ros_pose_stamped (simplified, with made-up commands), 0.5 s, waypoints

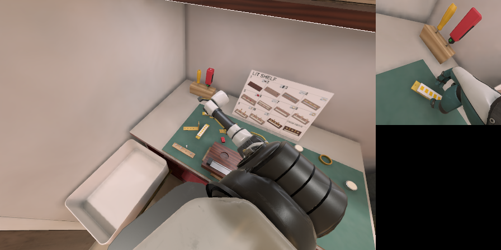R 452 -573 46, 0 0 -100, 70 -71 0, 35, tips 15 22 124, 24 72 126, 6 72 125, -9 41 66, -21 39 59. Base. Head -38 52. Camera 53 -52 711, 48 -38 -79, -61 -79 0
pose: {position: {x: 0.4520, y: -0.5730, z: 0.0463}, orientation: {x: 0.925, y: 0.380, z: -0.002, w: 0.001}}
gripper: {position: 0.0351}
thumb: {thumb_x: 0.0152, thumb_y: 0.0216, thumb_z: 0.1245}
index: {index_x: 0.0240, index_y: 0.0716, index_z: 0.1257}
middle: {middle_x: 0.0064, middle_y: 0.0718, middle_z: 0.1254}
ring: {ring_x: -0.0095, ring_y: 0.0405, ring_z: 0.0663}
little: {little_x: -0.0214, little_y: 0.0390, little_z: 0.0593}
base: {forward: 0.0000, left: 0.0000, turn_left: 0.000}
head: {pan: -0.662, tilt: 0.907}

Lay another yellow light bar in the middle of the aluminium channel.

pose: {position: {x: 0.4488, y: -0.5706, z: 0.0383}, orientation: {x: 0.925, y: 0.380, z: 0.009, w: 0.023}}
gripper: {position: 0.0326}
thumb: {thumb_x: 0.0152, thumb_y: 0.0246, thumb_z: 0.1245}
index: {index_x: 0.0240, index_y: 0.0687, index_z: 0.1257}
middle: {middle_x: 0.0064, middle_y: 0.0693, middle_z: 0.1254}
ring: {ring_x: -0.0095, ring_y: 0.0406, ring_z: 0.0665}
little: {little_x: -0.0213, little_y: 0.0390, little_z: 0.0593}
base: {forward: -0.0002, left: 0.0001, turn_left: 0.000}
head: {pan: -0.660, tilt: 0.907}
